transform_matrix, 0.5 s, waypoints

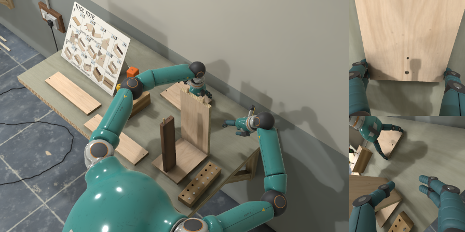R 603 12 119, 7 65 -76, 59 -64 -49, 50, tips 0 -34 145, 12 33 147, -12 33 147. L 668 265 11, 1 0 -100, 100 -7 1, 126, tips 0 82 141, 12 -81 142, -12 -81 142. Base. Camera -407 -693 1605, 46 47 -76, 69 -72 -3
right matrix: 0.807 0.587 0.066 0.603 0.414 -0.642 0.646 0.012 0.422 -0.494 -0.760 0.119; gripper: 0.050; thumb: 0.000 -0.034 0.145; index: 0.012 0.033 0.147; middle: -0.012 0.033 0.147
left matrix: 0.068 0.998 0.010 0.668 0.998 -0.068 0.002 0.265 0.002 0.010 -1.000 0.011; gripper: 0.126; thumb: 0.000 0.082 0.141; index: 0.012 -0.081 0.142; middle: -0.012 -0.081 0.142
base: 0.000 0.000 0.000

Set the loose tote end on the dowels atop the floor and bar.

right matrix: 0.992 0.118 0.038 0.619 0.044 -0.616 0.787 0.107 0.117 -0.779 -0.616 0.155
left matrix: 0.073 0.997 0.003 0.661 0.989 -0.073 -0.127 0.179 -0.127 0.012 -0.992 0.031; thumb: 0.000 0.057 0.149; index: 0.012 -0.062 0.149; middle: -0.012 -0.062 0.149
